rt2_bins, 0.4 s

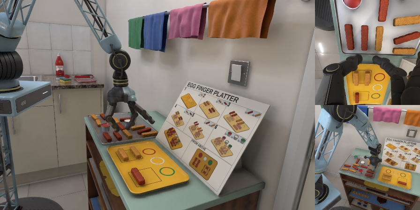R 586 -78 932, 4 1 -100, 91 40 4, 26, tips 0 -26 176, 30 125 157, 0 23 178, -30 125 157. Camera 672 -961 1277, 6 96 -27, 100 -5 5

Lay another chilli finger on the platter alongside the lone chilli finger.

0 118 207 125 128 132 130 212 128 128 128 128 128 128 128 128 128 128 128 128
